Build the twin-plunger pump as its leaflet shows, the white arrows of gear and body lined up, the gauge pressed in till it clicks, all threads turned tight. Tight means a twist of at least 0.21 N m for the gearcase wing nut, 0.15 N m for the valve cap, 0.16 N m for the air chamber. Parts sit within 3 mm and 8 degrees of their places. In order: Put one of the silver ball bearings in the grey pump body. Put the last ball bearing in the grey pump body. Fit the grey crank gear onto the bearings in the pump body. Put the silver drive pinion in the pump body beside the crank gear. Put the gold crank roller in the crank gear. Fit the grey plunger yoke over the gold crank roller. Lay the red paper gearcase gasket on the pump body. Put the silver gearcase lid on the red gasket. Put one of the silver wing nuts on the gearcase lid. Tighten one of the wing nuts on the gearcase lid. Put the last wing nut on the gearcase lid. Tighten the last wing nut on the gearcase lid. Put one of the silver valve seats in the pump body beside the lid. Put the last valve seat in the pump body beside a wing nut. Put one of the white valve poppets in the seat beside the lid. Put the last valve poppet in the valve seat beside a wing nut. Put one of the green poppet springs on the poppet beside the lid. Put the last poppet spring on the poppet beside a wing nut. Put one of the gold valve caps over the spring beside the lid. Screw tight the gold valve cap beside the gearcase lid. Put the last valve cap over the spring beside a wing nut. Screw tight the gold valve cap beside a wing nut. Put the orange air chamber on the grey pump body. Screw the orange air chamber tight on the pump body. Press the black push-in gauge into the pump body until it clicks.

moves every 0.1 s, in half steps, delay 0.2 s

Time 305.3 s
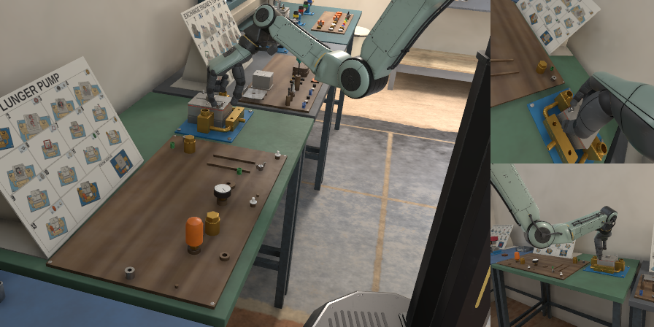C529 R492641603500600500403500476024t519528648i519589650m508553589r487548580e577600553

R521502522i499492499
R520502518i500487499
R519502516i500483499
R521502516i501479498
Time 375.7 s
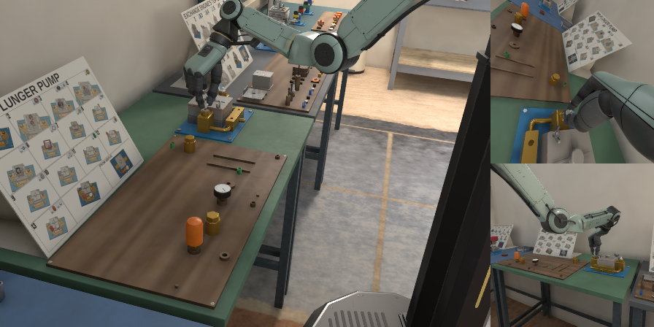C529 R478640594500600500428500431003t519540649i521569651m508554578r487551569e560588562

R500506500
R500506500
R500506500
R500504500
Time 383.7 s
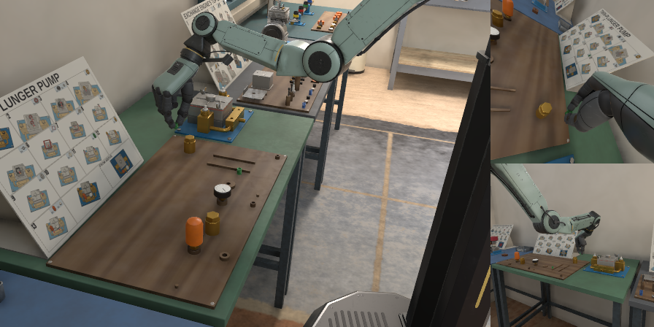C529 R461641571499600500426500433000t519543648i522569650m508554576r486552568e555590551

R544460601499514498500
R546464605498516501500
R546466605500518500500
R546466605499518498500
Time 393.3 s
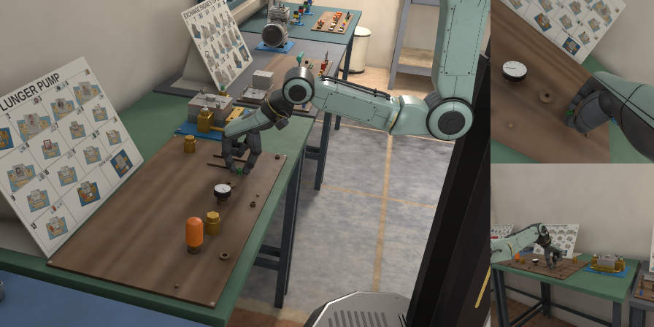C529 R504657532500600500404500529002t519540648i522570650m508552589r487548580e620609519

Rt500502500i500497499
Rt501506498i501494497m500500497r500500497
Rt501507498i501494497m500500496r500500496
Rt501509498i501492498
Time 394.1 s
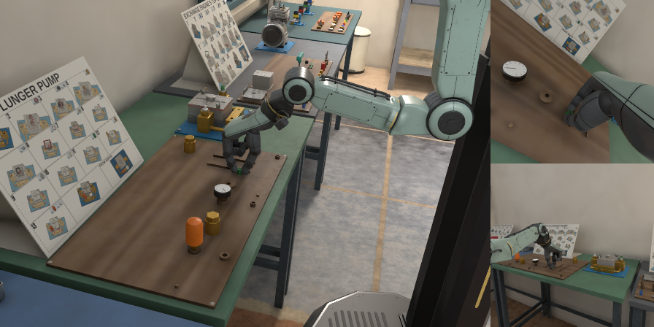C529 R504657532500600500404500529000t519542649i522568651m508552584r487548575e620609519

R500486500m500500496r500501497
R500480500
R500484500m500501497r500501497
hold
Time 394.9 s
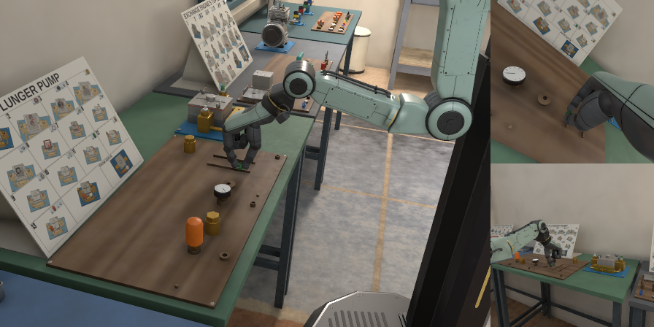C529 R504654532500600500404500529000t519542649i522568651m508554577r487550569e619609519

R481466546
R472466562
R466468575
R463470589
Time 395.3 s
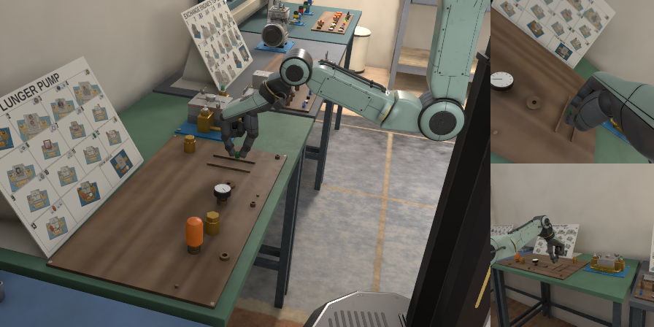C529 R502647538500600500404500528000t519542649i522568651m508554576r487551567e615610519

R459468596
R458468599
R456468600
R458470599
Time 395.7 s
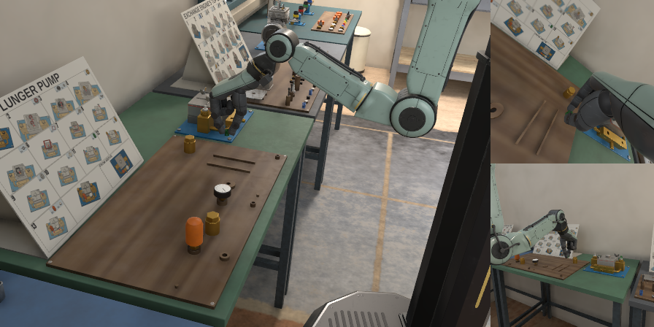C529 R493639560500600499404500528000t519542649i522568651m508554576r487551567e596609525

R459470596
R463476589
R468484578
R475498563
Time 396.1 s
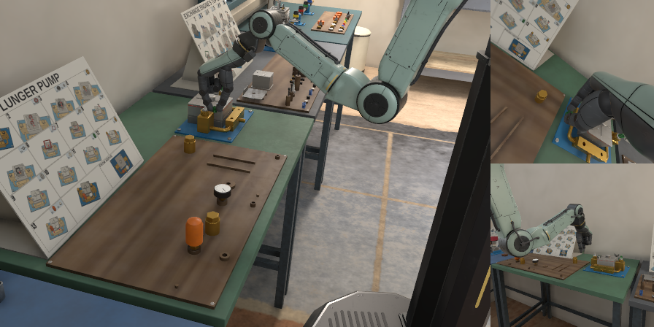C529 R484633581500600499404500528000t519542649i522568651m508554576r487551567e581605537

R479508546
R488518526
R496524508
R500516500
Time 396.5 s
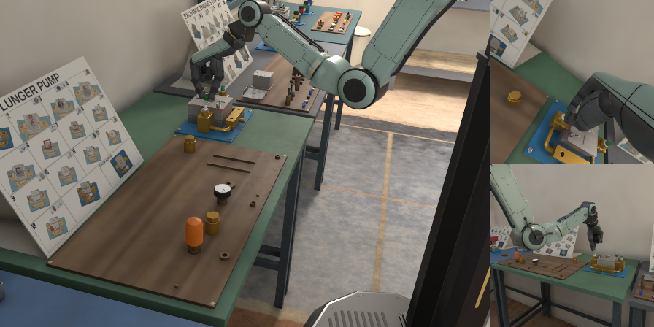C529 R478633594500600499404501528000t519542649i522568651m508554576r487551567e575602543

hold
hold
hold
R501502497
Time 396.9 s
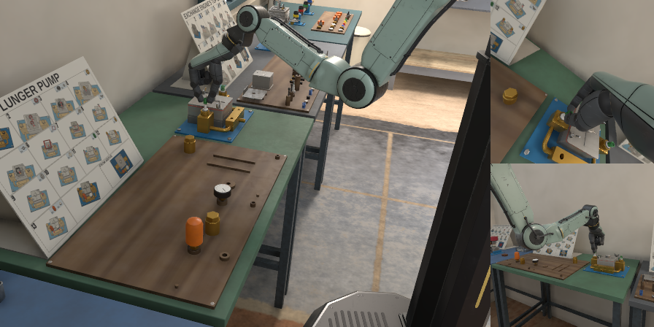C529 R478636594500600500404500528000t519542649i522568651m508554576r487551567e576603543

R501504497501500502500
R499506498
R500506500
R500506500
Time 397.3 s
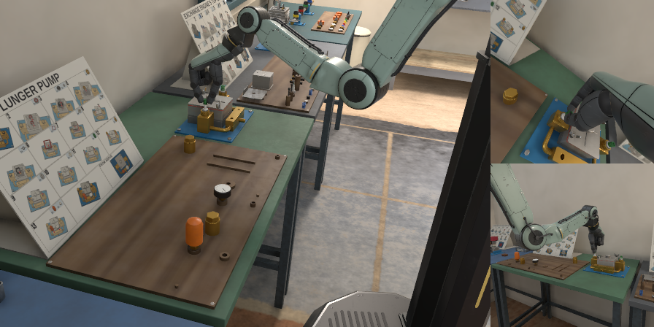C529 R478637594499600500404499529000t519542649i522568651m508554576r487551567e576603542

R500506500
R502506499
R502504499
R500504500
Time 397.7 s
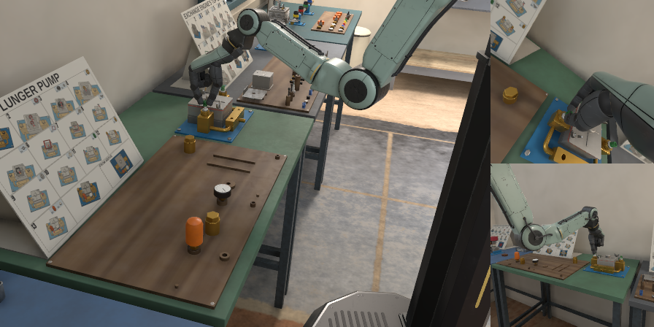C529 R478638594499600500404499528000t519542649i522568651m508554576r487551567e577603542

R498506501
R500508500
R500508500
hold
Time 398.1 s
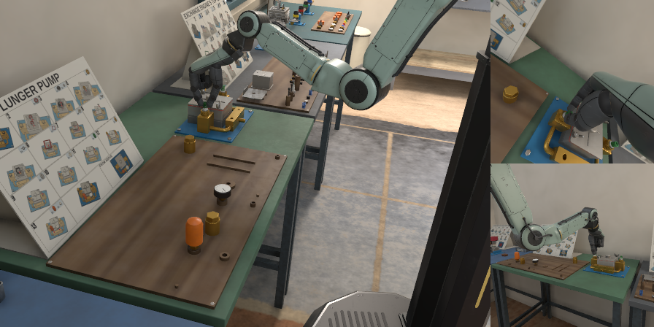C529 R478639594499600500404499529000t519542649i522568651m508554576r487551567e577603542

hold
hold
hold
hold
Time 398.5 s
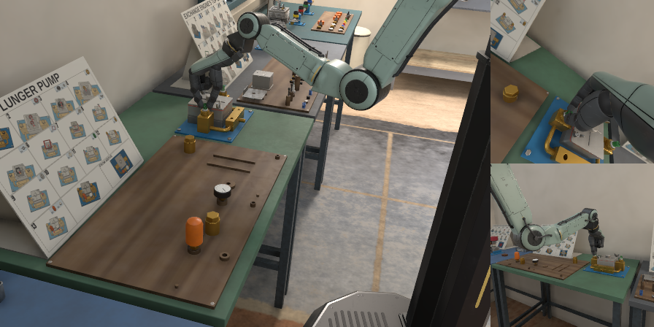C529 R478640594499600500404499528000t519542649i522568651m508554576r487551567e577603542

Rt501504499i501496499
Rt500501500i500499500
Rt500499500i500501500
hold
Rt500499500i500501500
Rt500499500i500501500
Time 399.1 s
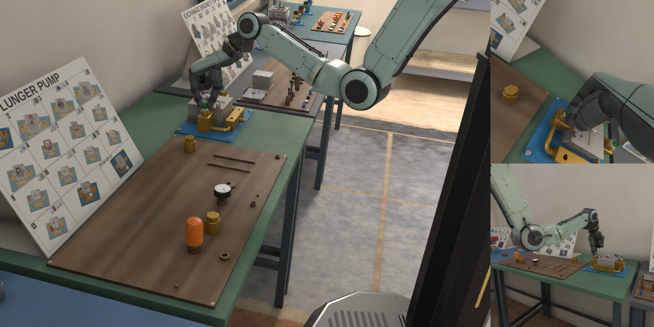C529 R478640594499600500404499529002t519541649i522569651m508554576r487551567e577603542

Rt500495500i499505500
Rt501493499i499508499m500498504r500498505
Rt501495500m500499504r500497507
Rt500499500i499504500m500499508r500497508
Rt500501500i500501500m500500504r500499507
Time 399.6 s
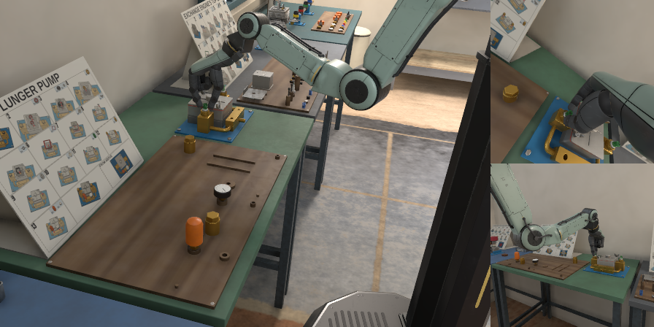C529 R478640594499600500404499529010t519535649i521575650m508553578r487550570e577603542

Rr500500505
Rm500500503r500501504
hold
hold
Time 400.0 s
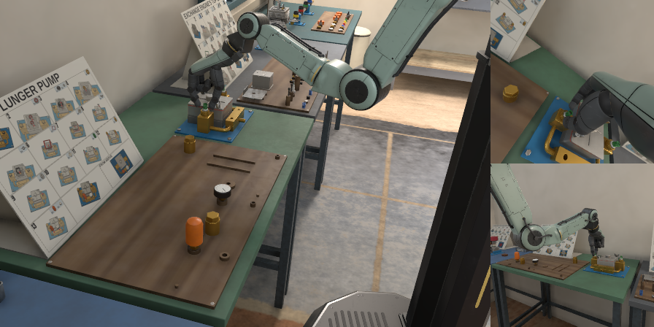C529 R478640594499600500404499529010t519535649i521577650m508553583r487548578e577603542

R499484498t500496500i499503500m500500503
R499470492t500493500i499507500
R493470471t500491500i499509500m500500503
R488482445
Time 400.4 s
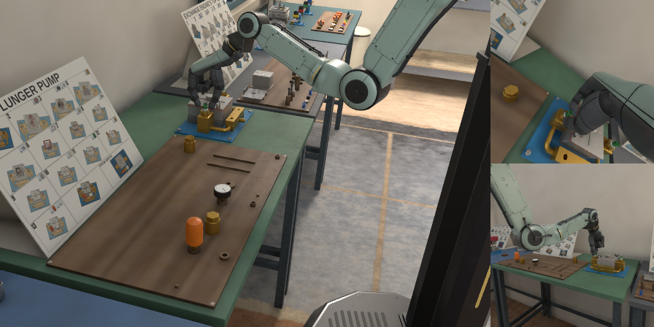C529 R478638594499600500404499529013t519534648i521579650m508552587r487549580e577603542

R483498421500498500500
R480510407
R479520405499498498500
R480524413
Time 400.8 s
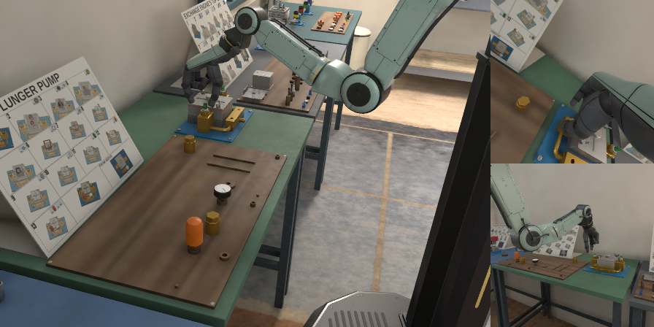C529 R475635580499600500404499528024t519526648i520586650m508552589r487549580e578605536

R484528429
R488532445500498500500
R492530469
R498528488
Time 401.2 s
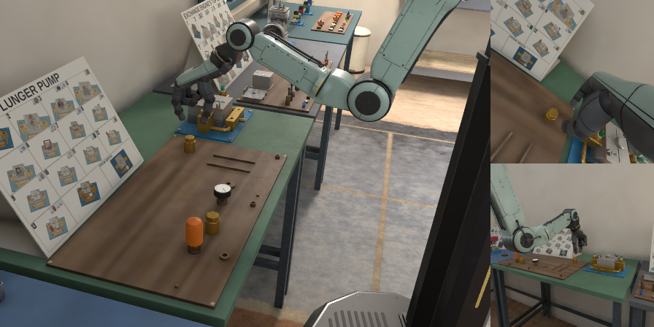C529 R471641563500600501404500527024t519526648i520587650m508552589r487549580e580606530

R500516496
hold
R500500500
hold
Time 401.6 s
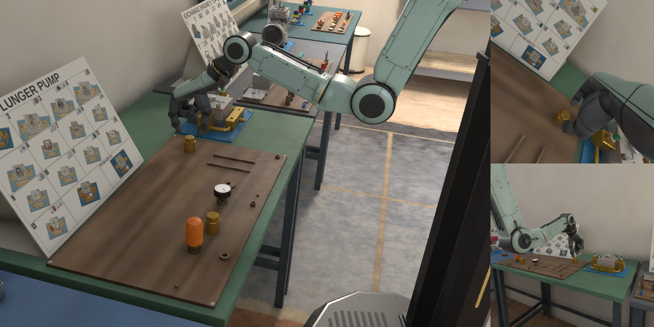C529 R470645560500600501404500527024t519526648i520587650m508552589r487549580e581606529

R500502500
R500510500
R500522500498498501500
R500528500
R501528502
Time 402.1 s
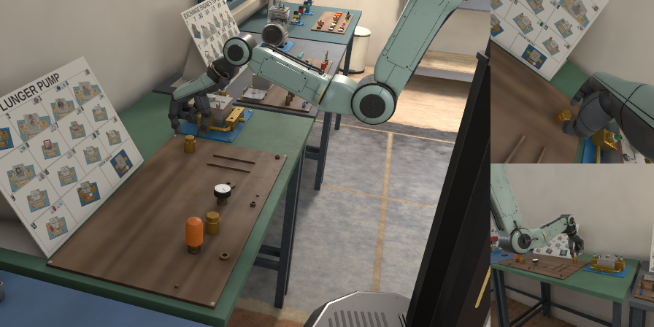C529 R470647560500600500404500526024t519526648i520587650m508552589r487549580e581606529

R500524500
R500518500500500500500
hold
hold
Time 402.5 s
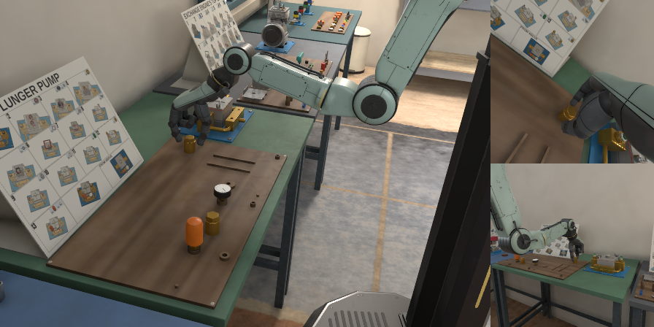C529 R470653560500600499403500526024t519526648i520587650m508552589r487549580e582606529

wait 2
Rt500504500i500496500
Rt500505500i500495500
Rt500505500i500495500
Rt500504500i500494500
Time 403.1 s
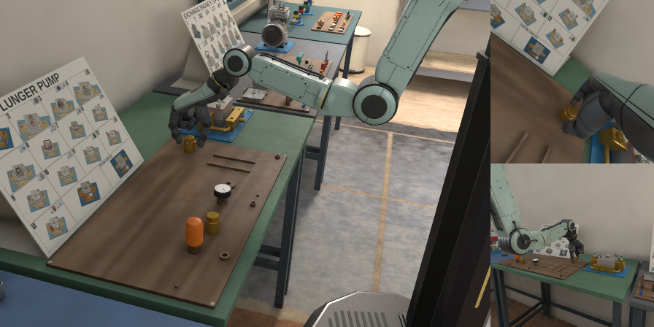C529 R470654560500600500403500526022t519528648i520585650m508552589r487549580e582606529

Rt500503500i500494500
Rt500503500i501494500
Rt500499500i500498500
Rt500505499i501493498m500500499r500500499
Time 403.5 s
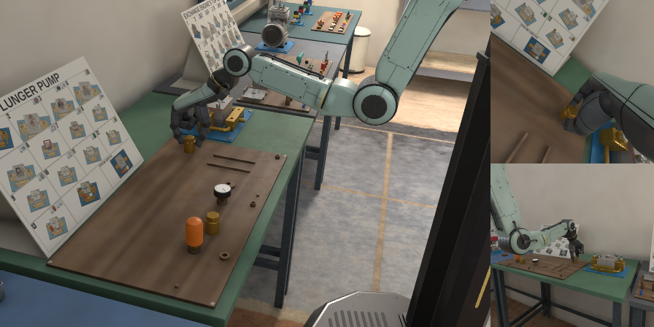C529 R470654560500600500403500526015t519532649i520579650m508552589r487549580e582606529

Rt501512497i502488496m500499496r500500496
Rt501516496i502485495
Ri502487496m500500496r500500496
Rt502516496i502486496m500500496r500500497
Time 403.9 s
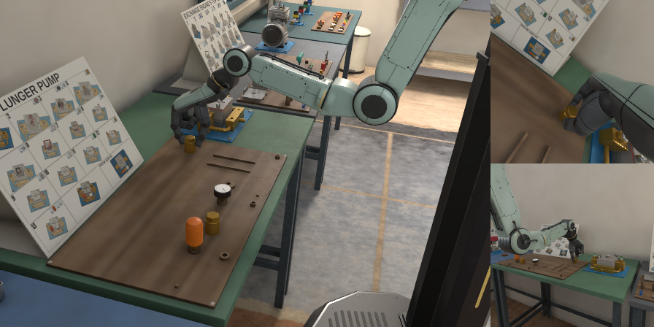C529 R470654560500600500403500526012t519533648i521576650m508552586r487549577e582606529

R500498500m500500496r500500497
R500492500m500500496r500500497
R500484500m500500496r500501497
R500480500
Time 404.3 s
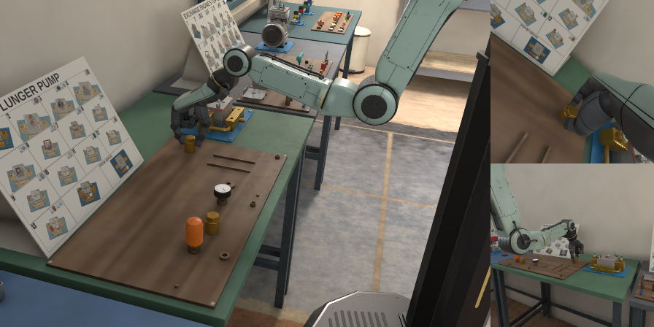C529 R471653560500600500403500526012t520533648i521577650m508552582r487549573e582606529

R500484500m500500496r500501497
R500490500
hold
Rm500502499r500501498
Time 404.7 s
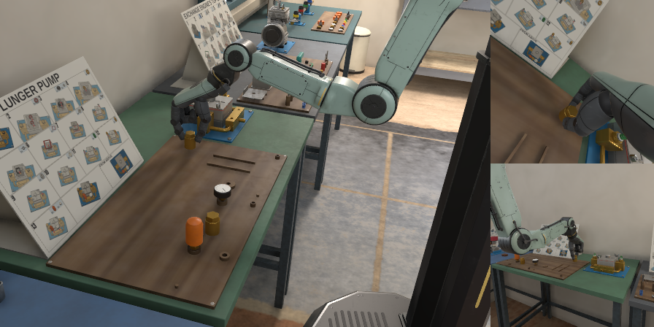C529 R471650560500600500403500526012t520533648i521577650m508552577r487550569e581606529

hold
R500492500
R500476500
R502456506
R503442514
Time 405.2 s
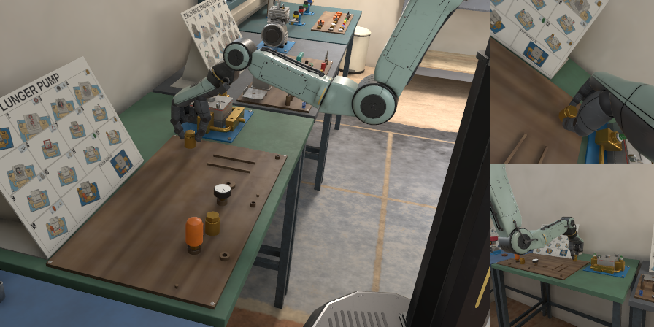C529 R470649560500600500403500526013t520533648i521577650m508554576r487551567e581606529

R506434528
R513428546
R518430570
R524440591
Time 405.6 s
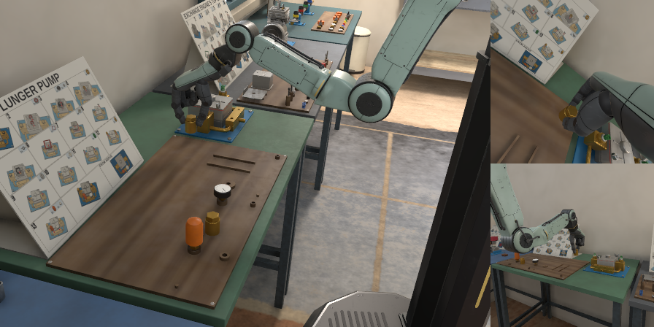C529 R472636564499600500403500526013t520533648i521577650m508554576r487551567e578605532

R526450603499502498500
R526458610
R527464612
R529464611500502500500
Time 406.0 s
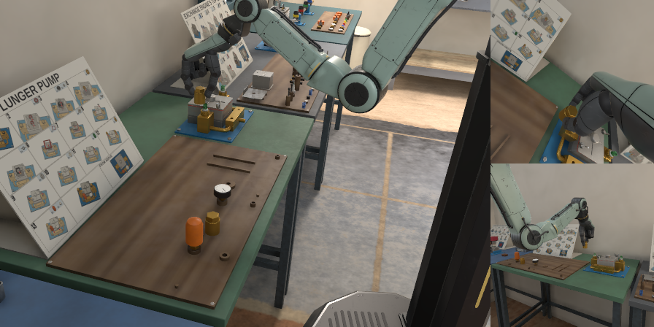C529 R477623584500600499404500526013t520533648i521577650m508554576r487551567e573602542

R528466609
R529466611
R529480611
R528500609502502499500
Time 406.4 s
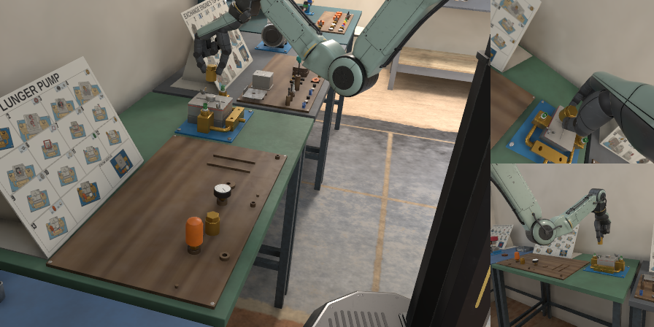C529 R482617606500600499404500527013t520533648i521577650m508554576r487551567e571598553

R524530591
R515560563500502500500
R508574533
R502570512
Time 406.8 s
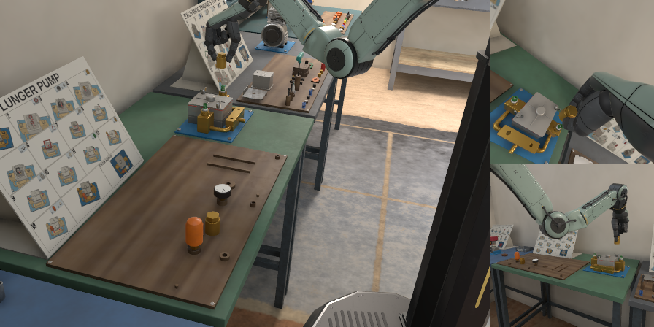C529 R488617629500600499404501528013t520533648i521577650m508554576r487551567e570592565

R501556502
R501542497
R501526497
hold
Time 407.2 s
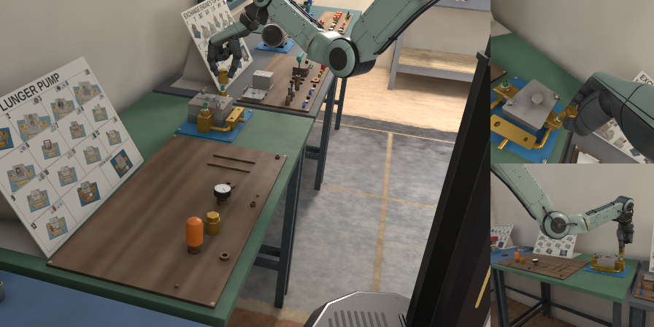C529 R489632634500600498404501528013t520533648i521577650m508554576r487551567e572593565

hold
hold
hold
R499502498
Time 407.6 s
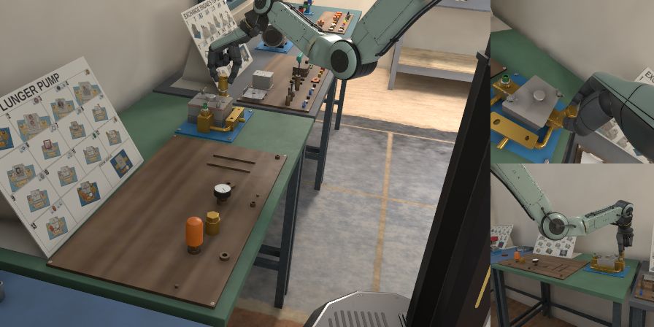C529 R490635634500600499404500528013t520533648i521577650m508554576r487551567e572593565

R499506498
R499508498
R500510500
R500510500
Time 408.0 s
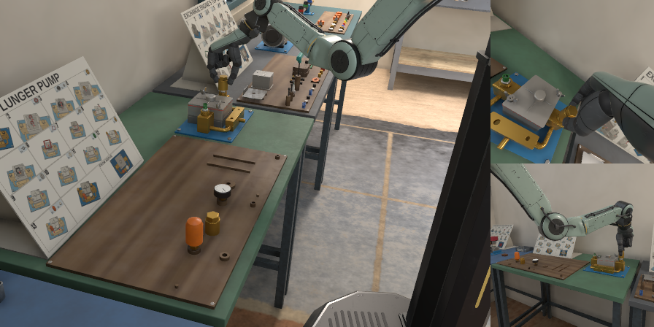C529 R489636634500600499404500528013t520533648i521577650m508554576r487551567e572593564

R500506500
R500504500
R500504500
R502506499
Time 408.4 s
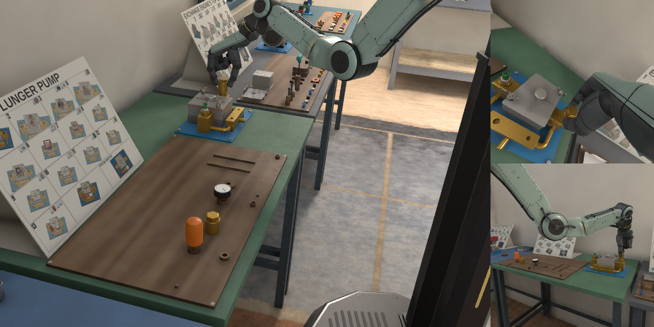C529 R489638634500600499404500528013t520533648i521577650m508554576r487551567e572594564

R502508499
hold
R500500500
hold
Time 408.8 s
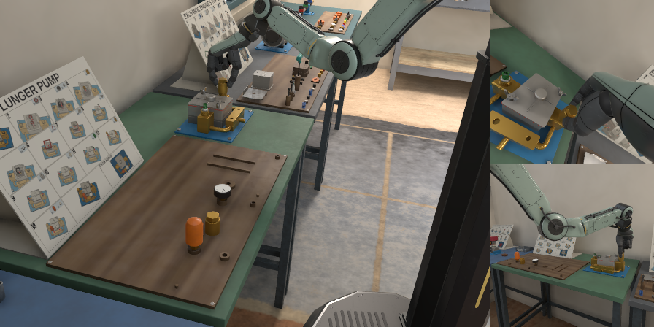C529 R489638634500600499404500528013t520534648i521577650m508554576r487551567e572594564

hold
hold
hold
R500498500
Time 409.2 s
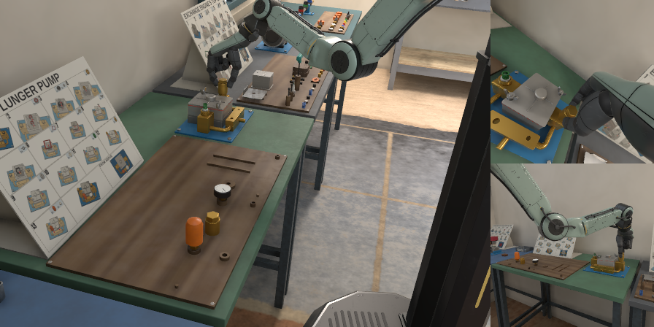C529 R489638634500600499404501528013t520533648i521577650m508554576r487551567e572594564

R500496500
R502494499
R502492499
R502492499503500501500
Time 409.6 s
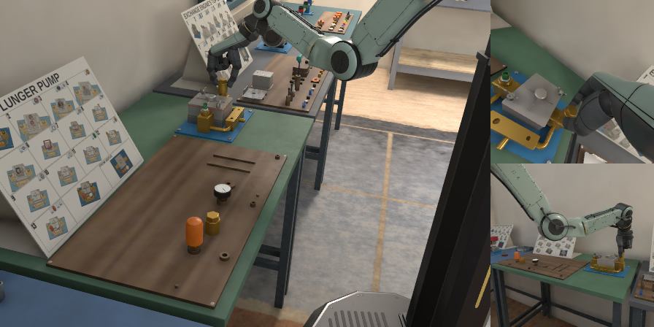C529 R489637634500600499404500528013t520534648i521577650m508554576r487551567e573594564

R500494500
R500498500
hold
hold
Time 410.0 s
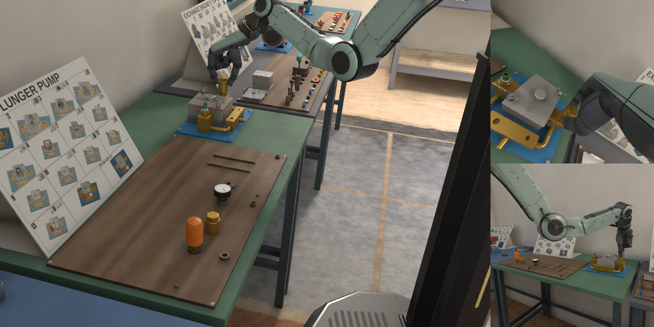C529 R490636634500600500404500528013t520533648i521577650m508554576r487551567e573594564

hold
R502500499498500501500
hold
R502502499
R500504500
R500504500
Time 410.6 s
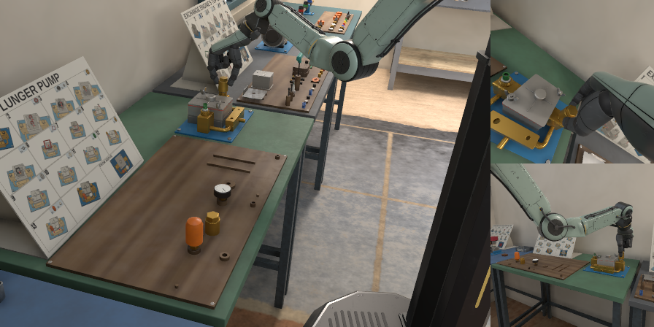C529 R490637634499600499404500528013t520534648i521577650m508554576r487551567e573594564

R500504500
R502504499
R502506499
R500506500
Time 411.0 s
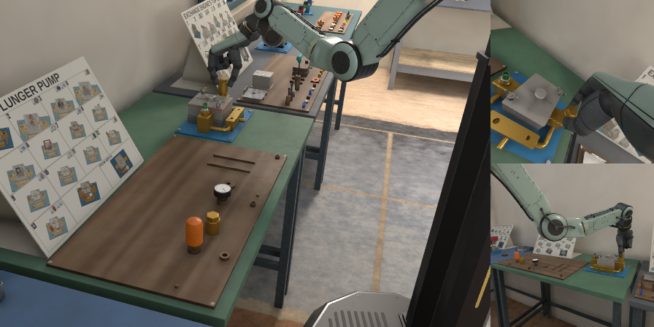C529 R490638634499600499404500528013t520533648i521577650m508554576r487551567e573594564

hold
hold
R502498499
hold
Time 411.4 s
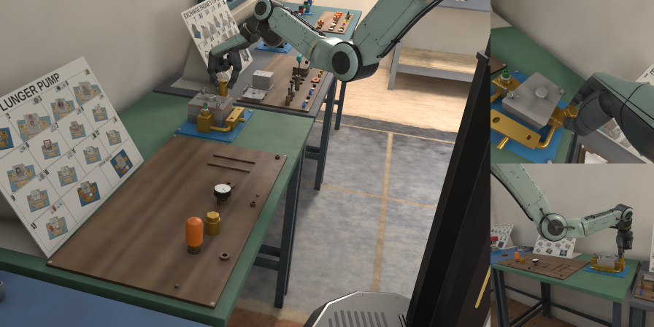C529 R490639634499600499404500528013t520534648i521577650m508554576r487551567e573594564

hold
R502500499t501508498i501492498
Rt500501500i500499500
Rt500499500i500501500
R500500500
Rt500499500i500500499
Rt500499500
Rt500495500i499504500
Rt500492500i499509500m500499506r500498505
Rm500500507r500499506
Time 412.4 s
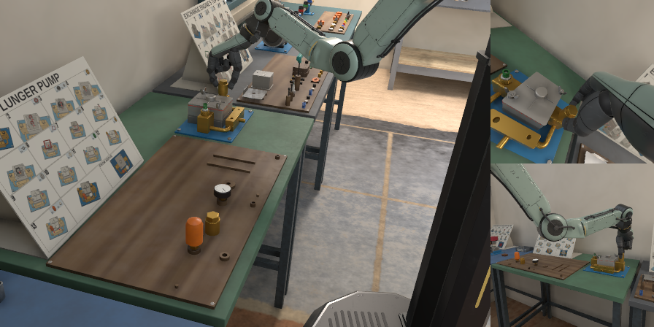C529 R490639634499600499404500528017t520531648i520581650m508554576r487551567e573594564

Rt500497500i500504500m500500507r500500508
Rm499500507r500499507
Rm499499506r500499506
R509496495
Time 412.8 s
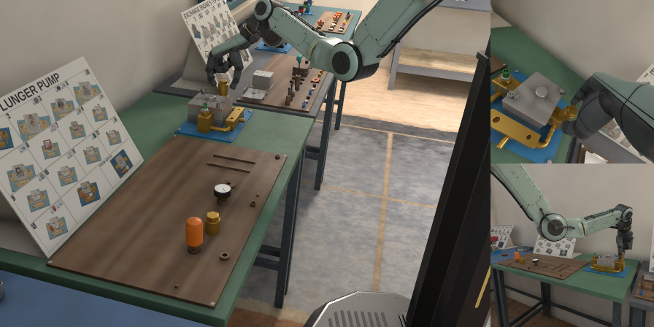C529 R490639634499600499404500528027t520525648i520588650m508553585r487550576e573594564

R526492488502500499500m500500502
R536492493
R536494510m500500501
R541498519499500498500i500491499
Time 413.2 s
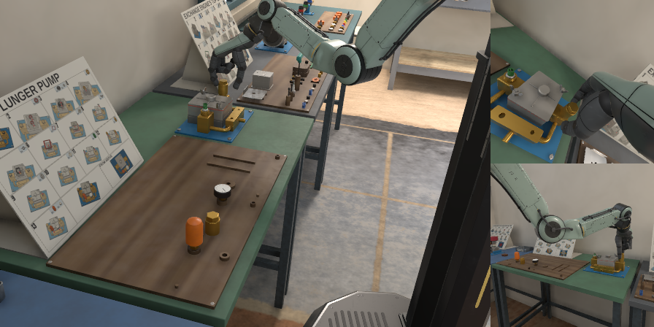C529 R494638632499600500404499528030t520525648i519595651m508553589r487549579e576596561

R552500508i501486499
R548500486i502483499
R521500464i502485499
R492500460i501495499
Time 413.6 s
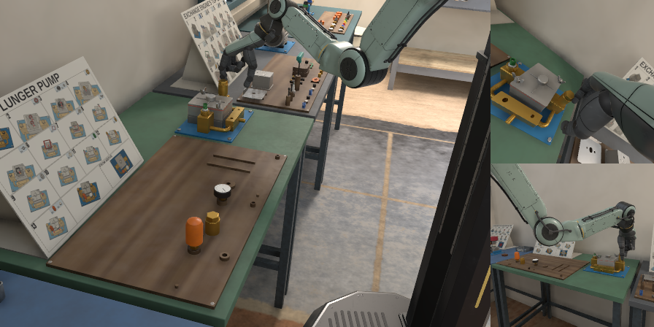C529 R503638634500600500404500529026t520525648i520587650m508552589r487549579e581598560

R470502466i500502500
R454502481i499505500
R438502500i499508501
R446502516i498510502
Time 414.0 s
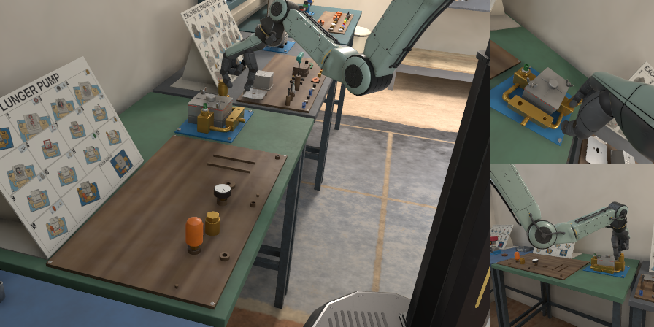C529 R498637627500600500404500528022t520525648i521579648m508552589r487549579e580599557

R486500531i497513502
R522502535i498507501
R536500533i499500500
R544498526i500494500
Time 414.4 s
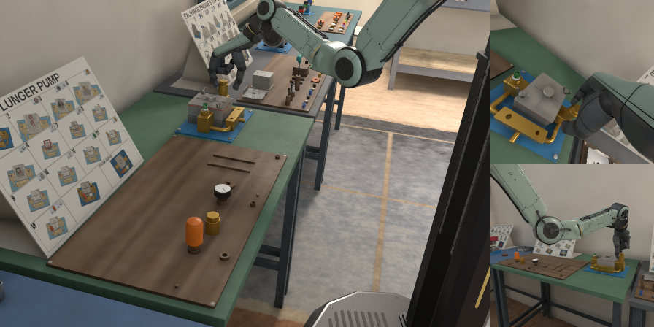C529 R493638630500600500404501528028t520525648i519592650m508553589r487549579e575596560

R552500508i501488499
R546502487i502485499
R521504466i502485499
R492500462i501495500
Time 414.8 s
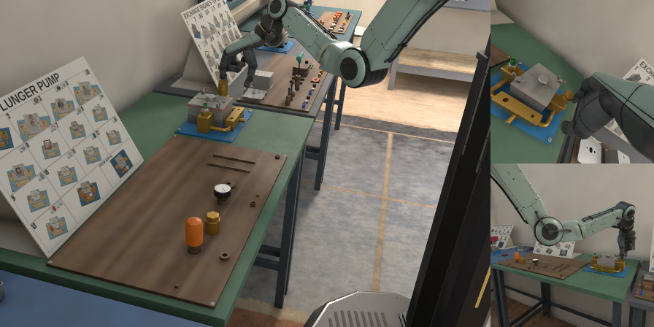C529 R502638635500600500404500529029t520525648i519593650m508552589r487549579e579597562

R472502466i500501500
R455502478
R435504499i499507500
R442504516i499510501
